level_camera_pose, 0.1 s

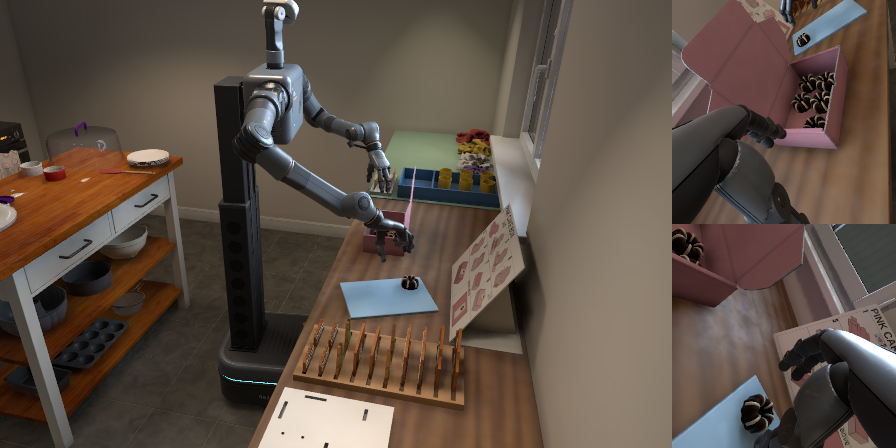R 203 775 1395, 24 95 -20, 86 -11 50, 74, tips 17 1 124, 28 91 125, 6 92 125, -13 40 67. L 181 748 1920, -1 100 0, -49 0 87, 96, tips 16 13 122, 29 -105 124, 6 -107 125, -13 -40 67. Base. Camera 891, 1 44 90, 100 -2 0
R551694599524595480586489550074t500500500i500500500m500500500r500500500 L545687730499600500451500587096t500500500i500500500m500500500r500500500 B500500500

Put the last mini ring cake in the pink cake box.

R553694597520596479592489537074 Lm500499500
